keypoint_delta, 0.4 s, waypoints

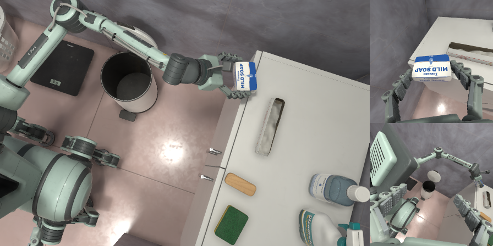R -336 592 -124, 2 58 82, 100 -5 1, 116. L 174 853 253, 79 61 10, 18 -7 -98, 94. Camera 1727, 1 99 13, 100 -1 0

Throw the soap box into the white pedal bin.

R500500500500500500500500499 L427553510502511552466505522
